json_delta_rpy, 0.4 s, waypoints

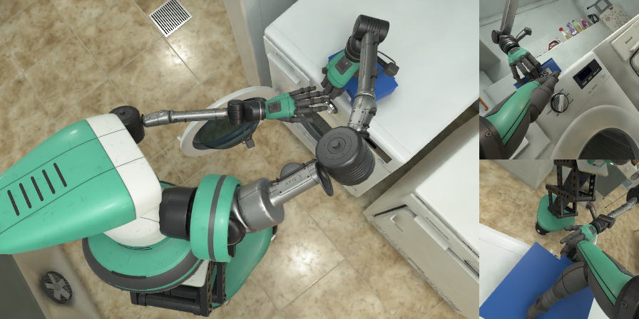R 497 -483 893, 16 -26 -95, -60 74 -30, 84, tips 37 -32 113, 23 66 96, 5 68 102, -13 63 96, -48 72 109. L 434 -370 781, 15 -66 -73, -16 71 -68, 28, tips 56 -104 74, 26 -140 101, 4 -153 102, -18 -145 98, -40 -123 85. Camera 42 -378 1904, 20 17 -97, 13 -98 -15

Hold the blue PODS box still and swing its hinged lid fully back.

{"right": {"position": {"x": -8.0, "y": 12.0, "z": -0.5}, "rotation": {"roll": 0.1, "pitch": 0.1, "yaw": -0.1}, "grip": 0.88, "thumb": {"thumb_x": 10.3, "thumb_y": -2.4, "thumb_z": -3.9}, "index": {"index_x": 0.0, "index_y": -0.2, "index_z": -0.3}, "middle": {"middle_x": 0.0, "middle_y": 0.1, "middle_z": 0.1}, "ring": {"ring_x": -0.1, "ring_y": 0.3, "ring_z": -0.6}, "little": {"little_x": 0.1, "little_y": 0.0, "little_z": 0.0}}, "left": {"position": {"x": 3.6, "y": -6.9, "z": 3.0}, "rotation": {"roll": -1.1, "pitch": -0.3, "yaw": 0.0}, "grip": 0.28, "thumb": {"thumb_x": 0.0, "thumb_y": 0.0, "thumb_z": -0.1}, "index": {"index_x": 0.1, "index_y": -2.8, "index_z": -3.7}, "middle": {"middle_x": -0.4, "middle_y": 0.3, "middle_z": 0.2}, "ring": {"ring_x": 0.3, "ring_y": 0.0, "ring_z": 0.1}, "little": {"little_x": 0.1, "little_y": 0.6, "little_z": 0.8}}}
